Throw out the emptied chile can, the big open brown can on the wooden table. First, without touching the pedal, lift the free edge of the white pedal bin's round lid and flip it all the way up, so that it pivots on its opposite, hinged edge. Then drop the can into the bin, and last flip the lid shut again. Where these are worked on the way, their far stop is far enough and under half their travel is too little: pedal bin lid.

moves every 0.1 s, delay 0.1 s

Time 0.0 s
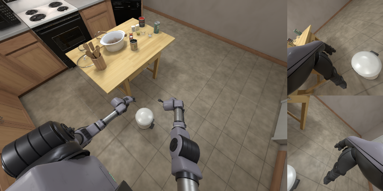C562 R554705334500600500567500574096t515488623i526605624m505606625r484606622l460602603e536610246 L462723341500600500433500426096t515512623i526395624m505394625r484394622l460398603e407648258 E542562

hold
E503490
E511468
E520445
E523435
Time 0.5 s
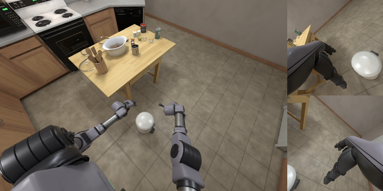C558 R556706331500600500569500572096t515488623i526605624m505606625r484606622l460602603e536612244 L465724341500600500431500428096t515512623i526395624m505394625r484394622l460398603e407650259 E544558

E519448
hold
hold
hold
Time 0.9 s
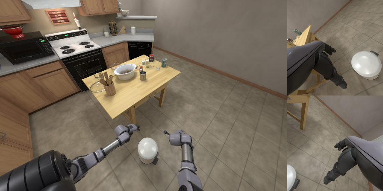C546 R564710323500600500574500567096t515488623i526605624m505606625r484606622l460602603e537616238 L473728340500600500426500433096t515512623i526395624m505394625r484394622l460398603e409654263 E548547

hold
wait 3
B501498501
B503494505
B506488510
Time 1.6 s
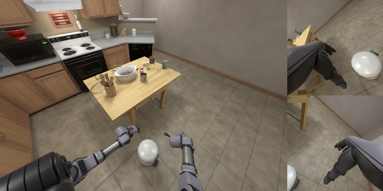C546 R564710323500600500575500567096t515488623i526605624m505606625r484606622l460602603e537616237 L474728340500600500425500433096t515512623i526395624m505394625r484394622l460398603e410654263 E548546

B509482515
B512477519
B515472524
B518467528
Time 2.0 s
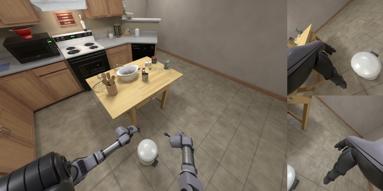C546 R564710323500600500575500567096t515488623i526605624m505606625r484606622l460602603e537616237 L474728340500600500425500433096t515512623i526395624m505394625r484394622l460398603e410654263 E548546

B521462532
B523458535
B526453540
B528449543
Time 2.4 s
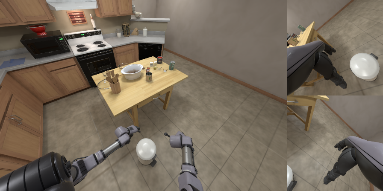C546 R564710323500600500575500567096t515488623i526605624m505606625r484606622l460602603e537616237 L474728340500600500425500433096t515512623i526395624m505394625r484394622l460398603e410654263 E548546

B530446546
B532443549
B534440551
B535438553
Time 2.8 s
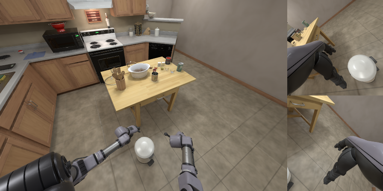C546 R564710323500600500575500567096t515488623i526605624m505606625r484606622l460602603e537616237 L474728340500600500425500433096t515512623i526395624m505394625r484394622l460398603e410654263 E548546

B536436554
B537436555
B537435556
B538434557
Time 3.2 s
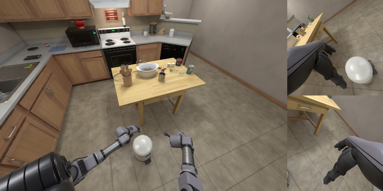C546 R564710323500600500575500567096t515488623i526605624m505606625r484606622l460602603e540616237 L474728340500600500425500433096t515512623i526395624m505394625r484394622l460398603e412654261 E548546

B538434556
B537434556
B536436555
B535438553
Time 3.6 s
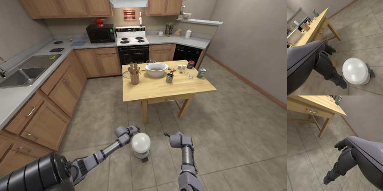C546 R564710323500600500575500567096t515488623i526605624m505606625r484606622l460602603e537616237 L474728340500600500425500433096t515512623i526395624m505394625r484394622l460398603e409654263 E548546

B534440551
B533441550
B531444548
B528449543
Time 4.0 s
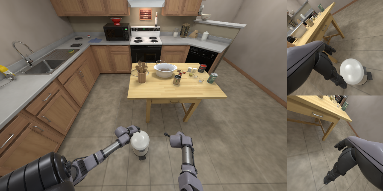C546 R564710323500600500575500567096t515488623i526605624m505606625r484606622l460602603e537616237 L474728340500600500425500433096t515512623i526395624m505394625r484394622l460398603e409654263 E548546

B526453540
B524456537
B522459535
B519464530
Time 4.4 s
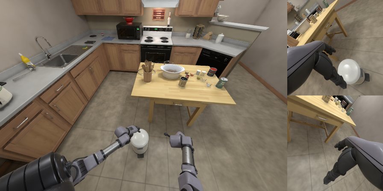C546 R564710323500600500575500567096t515488623i526605624m505606625r484606622l460602603e537616237 L474728340500600500425500433096t515512623i526395624m505394625r484394622l460398603e410654263 E548546

B516470525
B514475521
B511481517
B507486512
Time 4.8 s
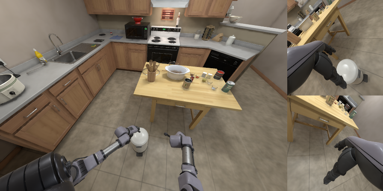C546 R564710323500600500575500567096t515488623i526605624m505606625r484606622l460602603e537616237 L474729340500600500425500433096t515512623i526395624m505394625r484394622l460398603e409654263 E548546

B504491507
hold
hold
hold
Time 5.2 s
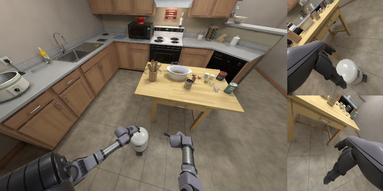C546 R564710323500600500575500567096t515488623i526605624m505606625r484606622l460602603e537616237 L474729340500600500425500433096t515512623i526395624m505394625r484394622l460398603e410654263 E548546

hold
hold
hold
hold
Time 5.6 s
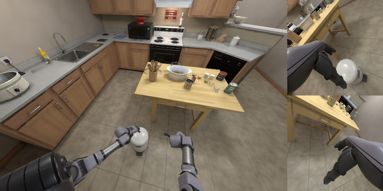C546 R564710323500600500575500567096t515488623i526605624m505606625r484606622l460602603e537616237 L474729340500600500425500433096t515512623i526395624m505394625r484394622l460398603e410654263 E548546

L498500500501496502500t500497501i500503501m500504500r500504500l501503501
L495499501503492504500t500493501i499507501m500507500r501507500l501505503
L493499501505489507500t500490501i499510501m500510500r501510500l502507503
L491499501506486508500t500489500i499510500m500511500r501510500l501506503
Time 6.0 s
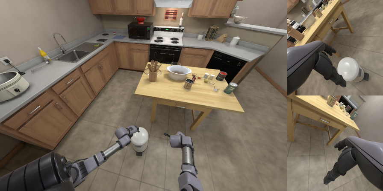C546 R564710323500600500575500567096t515488623i526605624m505606625r484606622l460602603e537616237 L472728340496600503431499428092t515507624i525400626m505399625r484399622l461402605e410654261 E548546

L492499501507484508500t500490500i499510500m500511500r501511500l501505502
L492499501508484508500t500490500i499510500m500511500r501511500l501506502
L492498501508484509500t500489500i499510500m500511500r501511500l502508502
L493498501508484508500t500488500i499510500m500511500r501511500l502509501
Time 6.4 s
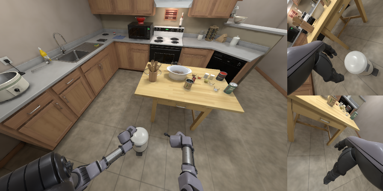C546 R564710323500600500575500567096t515488623i526605624m505606625r484606622l460602603e537616237 L468727341483598510449500414066t515494624i524413626m505413625r486413622l463410608e415656255 E548546

L494498501509484507500t500489500i499511500m500511500r501511500l502510501
L495498501509484506500t500490500i499511500m500511500r501511500l502510500
L494497501510484506500t500491500i500505500m500505500r500505500l502510500
L495496500511485506500t500498500i500505500m500505500r500505500l501505500
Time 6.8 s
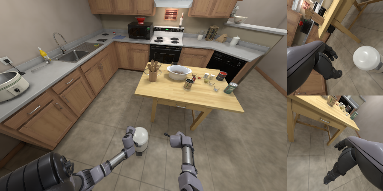C546 R564710323500600500575500567096t515488623i526605624m505606625r484606622l460602603e537616237 L465726342471594517470508405039t515481624i523427626m505427625r487427622l466423609e421657252 E548546

L495496500511485505500t500497500l501505500
L496495500512486504500i500504500m500501500r500502500
L497493499514488503500t500491498i500506498m500502499
L498492498516490502500t500499500i500500499m500501500
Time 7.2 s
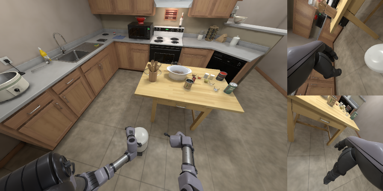C546 R564710323500600500575500567096t515488623i526605624m505606625r484606622l460602603e537616237 L462724342460588525490523403032t515477624i522431626m505430625r487430622l467429609e427658250 E548546

L499491497517494500500i500498500
L501489496518499498500
L504489493518504496500m500499500
L508490491517506495500
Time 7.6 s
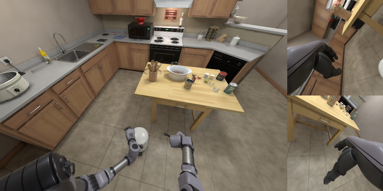C546 R564710323500600500575500567096t515488623i526605624m505606625r484606622l460602603e537616237 L463719342459580544496547412031t515476624i523430625m505431625r487430622l467429609e428658248 E548546

L510492490516506493500
L511492491516507492500
L512492491517508492500
L512492491516508492500
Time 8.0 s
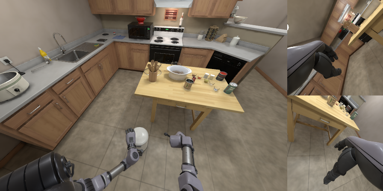C546 R564710323500600500575500567096t515488623i526605624m505606625r484606622l460602603e537616237 L468715338472570566494567426032t515476624i523430625m505430625r487430622l467429609e425658244 E548546

L513492491515509491500
L512493491515509491500
L512493492514509491500
L513493492514510492500
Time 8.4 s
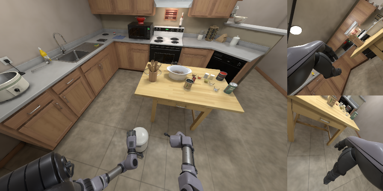C546 R564710323500600500575500567096t515488623i526605624m505606625r484606622l460602603e537616237 L474711335489555583495583444032t515476624i523430625m505430625r487430622l467429609e424658244 E548546

L511495494511509493500
L508496495508507495500
L505497498505504497500
hold
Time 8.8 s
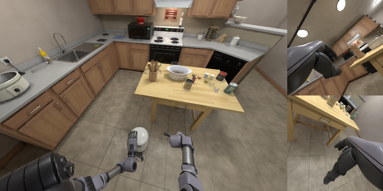C546 R564710323500600500575500567096t515488623i526605624m505606625r484606622l460602603e537616237 L479708332504543590497590457032t515476624i523430625m505430625r487430622l467429609e425658246 E548546

hold
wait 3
R500501500e500501500 L500501500
R500504500e500504500 L500505500e500504500
R500509500e500509500 L500510500e500509500
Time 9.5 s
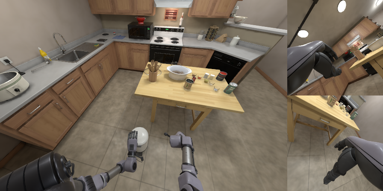C546 R564710323500600500575500567096t515488623i526605624m505606625r484606622l460602603e537616237 L479708333504542591498591458032t515476624i523430625m505430625r487430622l467429609e425658247 E548546

R500515500e500514500 L500514500e500515499
R500520500e500520500 L500519500e499520499
R500523500e496531496 L500523500e500522500
R500527500e491541491 L500527500e503523502
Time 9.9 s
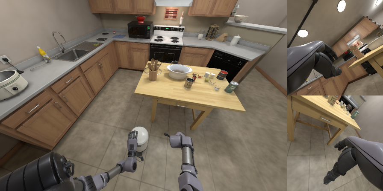C546 R564710323500600500575500567096t515488623i526605624m505606625r484606622l460602603e537616237 L479708333504542591498591458032t515476624i523430625m505430625r487430622l467429609e425658247 E548546

R500528500e494536493 L500527500e503523502
R500527500e498528497 L500526500e502523501
R501525502e500524499 L500525500e501523501
R500524501e500523500 L500523500e500523500
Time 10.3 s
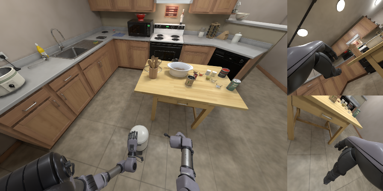C546 R564711322500600500575500567096t515488623i526605624m505606625r484606622l460602603e535621235 L479710333504542591498591458032t515476624i523430625m505430625r487430622l467429609e426658248 E548546

R500524501e500523500 L500522500e500523499
R500524501e500523500 L500523500e500523500
R500523501e500523500 L500522500e500522500
R500524501e500523500 L500523500e500523500
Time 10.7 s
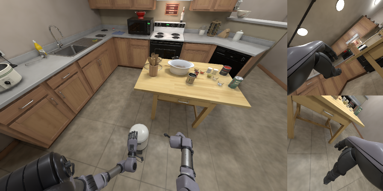C546 R564711322500600500575500567096t515488623i526605624m505606625r484606622l460602603e535620235 L479709333504542591498591458032t515476624i523430625m505430625r487430622l467429609e426658247 E548546

R500525501e500524499 L500525500e501523501
R500525501e500524499 L500525500e501523501
R501524501e500523500 L500523500e500523500
R501524501e500523500 L500523500e500523500
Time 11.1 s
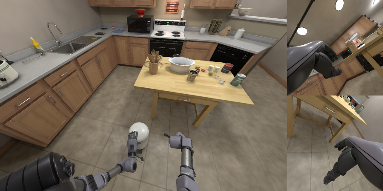C546 R564711322500600500575500567096t515488623i526605624m505606625r484606622l460602603e535621235 L479710333504542591498591458032t515476624i523430625m505430625r487430622l467429609e426658248 E548546

R501524501e500523500 L500523500e500522500
R500524501e499523500 L500523500e500522500
R500523501e499523500 L500523500e500522500
R500524502e499524500 L500524500e500523500
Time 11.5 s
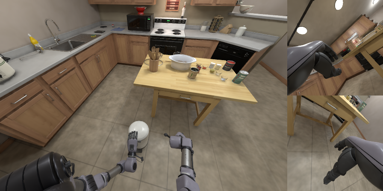C546 R564711322500600500575500567096t515488623i526605624m505606625r484606622l460602603e535622235 L479710333504542591498591458032t515476624i523430625m505430625r487430622l467429609e426659247 E548546

R500523501e500523500 L500522500e500522500
R500522501e500522501 L500521500e498523499
R500517501e509503509 L500517500e496522496
R500512501e509498509 L500512500e497516497
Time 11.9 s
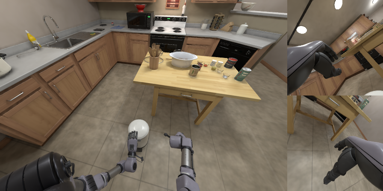C546 R564711323500600500575500567096t515488623i526605624m505606625r484606622l460602603e535620235 L479709333504542591498591458032t515476624i523430625m505430625r487430622l467429609e426658247 E548546

R501505501e504500504 L500506500e499508499
Re500503499
hold
hold
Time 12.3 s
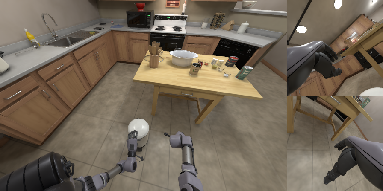C546 R564710323500600500575500567096t515488623i526605624m505606625r484606622l460602603e537616237 L479708333504542591498591458032t515476624i523430625m505430625r487430622l467429609e425658246 E548546

hold
Re500501500
R500503500e500503500 L500503500
R500507500e500507500 L500507500e500507500
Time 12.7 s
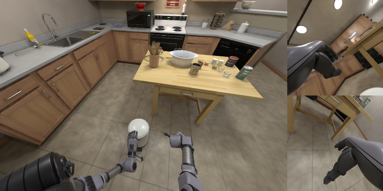C546 R564710323500600500575500567096t515488623i526605624m505606625r484606622l460602603e537616237 L479708333504542591498591458032t515476624i523430625m505430625r487430622l467429609e425658247 E548546

R500512500e500511500 L500512500e500512500
R500516500e500516500 L500516500e500516500
R500521500e497525497 L500521500e500520500
R500525500e492538492 L500525500e502522502
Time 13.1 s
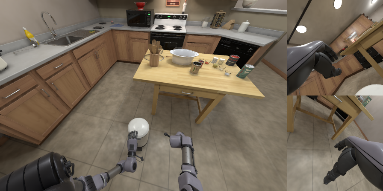C546 R564710323500600500575500567096t515488623i526605624m505606625r484606622l460602603e537615237 L479708333504542591498591458032t515476624i523430625m505430625r487430622l467429609e425657247 E548546

R500529500e493538492 L500528500e504523503
R500528500e497531496 L500528500e503523502
R501524501e499524499 L500523500e500523500
R501523502e500523500 L500522500e500522500
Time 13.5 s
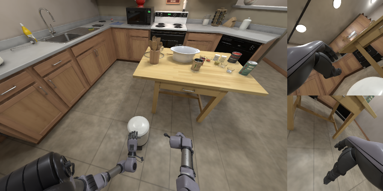C546 R564711322500600501575500567096t515488623i526605624m505606625r484606622l460602603e535619235 L479710333504542591498591458032t515476624i523430625m505430625r487430622l467429609e426657248 E548546

R500524501e500523500 L500523500e500523500
R500524501e500523500 L500524500e500523500
R500524501e500523500 L500523500e500523500
R500525501e500524499 L500525500e501523501
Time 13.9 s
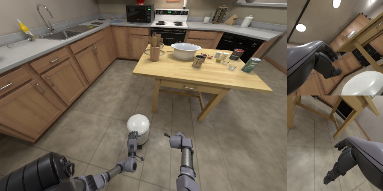C546 R564711322500600500575500567096t515488623i526605624m505606625r484606622l460602603e535620235 L479709333504542591498591458032t515476624i523430625m505430625r487430622l467429609e426658247 E548546

R500525501e500524499 L500524500e501523501
R500525501e500524499 L500524500e500523500
R501524501e500524500 L500523500e500523500
R501525501e500524500 L500524500e500523500
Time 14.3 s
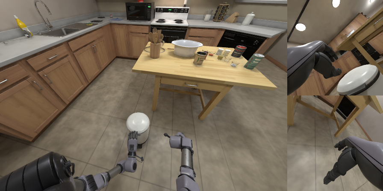C546 R564711322500600501575500567096t515488623i526605624m505606625r484606622l460602603e535619235 L479710333504542591498591458032t515476624i523430625m505430625r487430622l467429609e426657248 E548546

R500523501e500523500 L500523500e500522500
R500523501e500523500 L500522500e500522500
R500524502e500523500 L500523500e500522500
R500525501e500523499 L500524500e500523500
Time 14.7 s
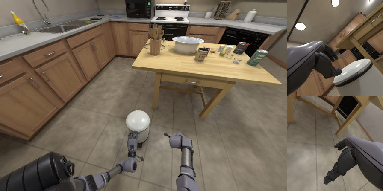C546 R564711323500600500575500567096t515488623i526605624m505606625r484606622l460602603e535619235 L479709333504542591498591458032t515476624i523430625m505430625r487430622l467429609e426657247 E548546

R500524501e500523500 L500523500e500522500
R501523501e500523500 L500523500e499523500
R501520501e502519502 L500520500e498522498
R500516501e509502509 L500516500e496520497
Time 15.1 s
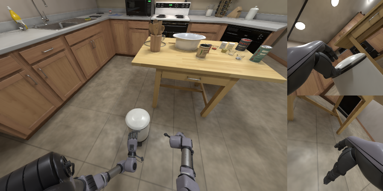C546 R564711323500600500575500567096t515488623i526605624m505606625r484606622l460602603e535619235 L479709333504542591498591458032t515476624i523430625m505430625r487430622l467429609e426657247 E548546

R500511501e508498508 L500511500e497514498
R501505501e503500503 L500506500e499506499
Re500502499 L500502500
hold
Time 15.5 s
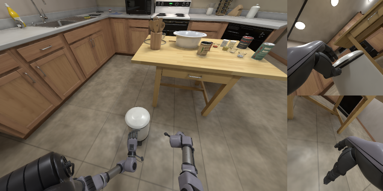C546 R564710323500600500575500567096t515488623i526605624m505606625r484606622l460602603e537615237 L479708333504542591498591458032t515476624i523430625m505430625r487430622l467429609e425658246 E548546

hold
hold
R500500500 L500500502
L501499508
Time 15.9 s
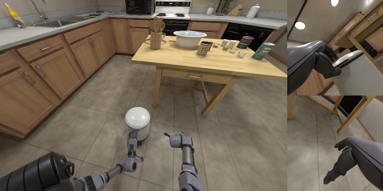C546 R564710323500600500575500567096t515488623i526605624m505606625r484606622l460602603e537616237 L479708333504542591498591458032t515476624i523430625m505430625r487430622l467429609e425658246 E548546

L501499516
L501498521
L501498521
L501498518
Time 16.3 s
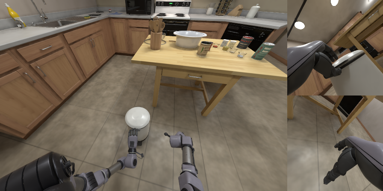C546 R564710323500600500575500567096t515488623i526605624m505606625r484606622l460602603e537615238 L479707339504542591498591458032t515476624i523430625m505430625r487430622l467429609e425658250 E548546

L501497513
L501490507499500499500
L500480503498500499500
L500467504497500500500
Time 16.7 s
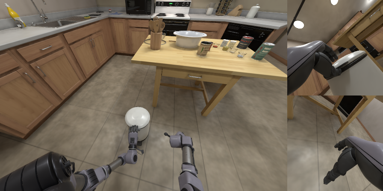C546 R564710323500600500575500567096t515488623i526605624m505606625r484606622l460602603e537615238 L480703344505544590498590457033t515478625i523430625m505430625r487430622l467429609e423658252 E548546

L500456507496500501500t500498500
L500449512495500500500
L500447516495500500500t500497499
L501447521495500500500t500496499
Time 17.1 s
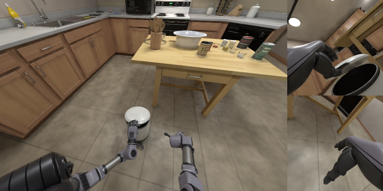C546 R564710323500600500575500567096t515488623i526605624m505606625r484606622l460602603e537615238 L480686348504550587498587451034t515479625i523430625m505430625r487430622l467429609e417656249 E548546

L501449525495500500500t500496499
L501452530495500500500t500496499
L502454534495499500500
L502457538495499501500t500496500
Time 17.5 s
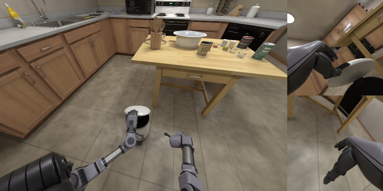C546 R564710323500600500575500567096t515488623i526605624m505606625r484606622l460602603e537615238 L480665359505557582498582443032t515477624i523430625m505430625r487430622l467429609e413656254 E548546

L502461540495499501500
L501464544495499501500
L501468548495499500500
L502472551494499500500
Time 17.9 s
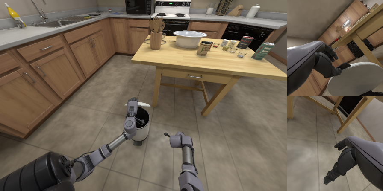C546 R564710323500600500575500567096t515488623i526605624m505606625r484606622l460602603e537615238 L481648378504564577497577436031t515476625i523430625m505430625r487430622l467429609e418654274 E548546

L502476553494499501500
L502482554495499501500
L501487554495499500500
L500492550495499500500
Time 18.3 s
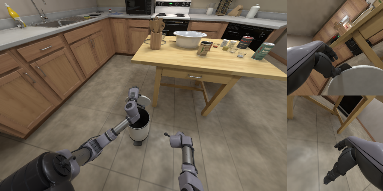C546 R564710323500600500575500567096t515488623i526605624m505606625r484606622l460602603e537615238 L482641397504570572497572431030t515475625i523430625m505430625r487430622l467429609e423649288 E548546

L500496544495499501500t500499499
L500499534
L500501524498499500500t500501500
L499502513t500502500
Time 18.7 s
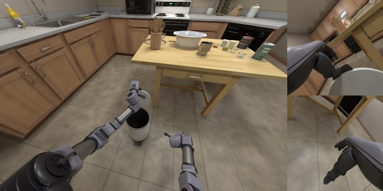C546 R564710323500600500575500567096t515488623i526605624m505606625r484606622l460602603e537615237 L483639414503574568496568426029t515474624i523430625m505430625r487430622l467429609e431643301 E548546

L499501504t500502501
hold
hold
L499500490
